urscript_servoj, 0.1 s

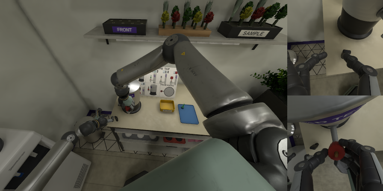R joints 103 13 -129 90 -56 3 -74, 587 -110 170, 15 -8 -99, -50 -87 -1, 35, tips 0 -24 145, 23 17 145, 0 29 148, -23 17 145. L joints 25 30 -48 93 -26 -30 137, 619 40 94, 58 -49 -65, -64 -77 1, 36, tips 0 27 145, 23 -102 129, 0 -26 146, -23 -102 129. Torso joints 857. Base. Head -25 47. Camera 129 -32 783, 62 -28 -73, -42 -91 0
servoj([1.8008, 0.2284, -2.2522, 1.5623, -0.9801, 0.0568, -1.2940]) # right
rq_move(184) # right
set_thumb([0.000, -0.024, 0.145]) # right
set_index([0.023, 0.017, 0.145]) # right
set_middle([0.000, 0.029, 0.148]) # right
set_ring([-0.023, 0.017, 0.145]) # right
servoj([0.4364, 0.5274, -0.8302, 1.6147, -0.4545, -0.5290, 2.3843]) # left
rq_move(182) # left
set_thumb([0.000, 0.027, 0.145]) # left
set_index([0.023, -0.102, 0.129]) # left
set_middle([0.000, -0.026, 0.146]) # left
set_ring([-0.023, -0.102, 0.129]) # left
set_torso([0.857])
set_base([0.000, 0.000, 0.0000])
set_head([-0.4287, 0.8174])

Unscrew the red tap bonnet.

servoj([1.7891, 0.2409, -2.2316, 1.5615, -0.9999, 0.0466, -1.2005]) # right
set_thumb([0.000, -0.023, 0.144]) # right
set_index([0.023, 0.019, 0.145]) # right
set_ring([-0.023, 0.019, 0.145]) # right
rq_move(181) # left
set_index([0.023, -0.103, 0.129]) # left
set_ring([-0.023, -0.103, 0.129]) # left
set_base([0.000, 0.000, 0.0002])
